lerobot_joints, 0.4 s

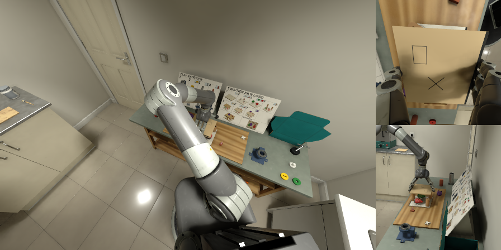R joints -36 58 -58 107 46 63 144, 582 -66 124, 1 1 -100, -82 57 0, 152, tips 0 -96 174, 30 95 175, 0 95 175, -30 95 175. Torso joints 845. Base. Camera 14 144 906, 60 -10 -80, -17 -99 0
{"j1.pos": -35.9, "j2.pos": 57.8, "j3.pos": -57.6, "j4.pos": 107.4, "j5.pos": 46.0, "j6.pos": 63.1, "j7.pos": 144.5, "grip.pos": 100, "thumb_x.pos": 0.0, "thumb_y.pos": -96.0, "thumb_z.pos": 173.5, "index_x.pos": 30.3, "index_y.pos": 94.9, "index_z.pos": 174.9, "middle_x.pos": 0.0, "middle_y.pos": 94.9, "middle_z.pos": 175.2, "ring_x.pos": -30.3, "ring_y.pos": 94.7, "ring_z.pos": 175.0, "t1.pos": 844.8, "forward.pos": 0.0, "left.pos": 0.0, "turn_left.pos": 0.0}

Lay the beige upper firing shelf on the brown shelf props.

{"j1.pos": -34.2, "j2.pos": 58.3, "j3.pos": -56.7, "j4.pos": 109.0, "j5.pos": 47.8, "j6.pos": 61.3, "j7.pos": 141.9, "grip.pos": 100, "thumb_x.pos": 0.0, "thumb_y.pos": -72.3, "thumb_z.pos": 181.7, "index_x.pos": 30.3, "index_y.pos": 83.1, "index_z.pos": 179.5, "middle_x.pos": 0.0, "middle_y.pos": 78.9, "middle_z.pos": 181.2, "ring_x.pos": -30.3, "ring_y.pos": 81.3, "ring_z.pos": 179.8, "t1.pos": 845.0, "forward.pos": 0.0, "left.pos": 0.0, "turn_left.pos": 0.0}
